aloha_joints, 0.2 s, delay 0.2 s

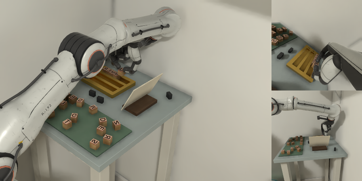R joints 7 57 42 11 103 -128, 772 70 56, -3 11 -99, 10 99 10, 4, tips 24 48 154, 26 83 157, 9 64 90, -15 60 80, -31 60 72. Torso joints 386. Camera -270 -539 769, 74 38 -55, 49 -87 6
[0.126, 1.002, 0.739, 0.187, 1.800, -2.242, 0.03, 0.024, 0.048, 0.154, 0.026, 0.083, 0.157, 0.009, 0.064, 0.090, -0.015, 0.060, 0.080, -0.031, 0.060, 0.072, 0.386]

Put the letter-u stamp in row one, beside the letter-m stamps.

[0.125, 1.011, 0.727, 0.185, 1.805, -2.242, 0.00, 0.026, 0.053, 0.152, 0.027, 0.078, 0.154, 0.009, 0.064, 0.089, -0.015, 0.061, 0.079, -0.031, 0.060, 0.072, 0.386]
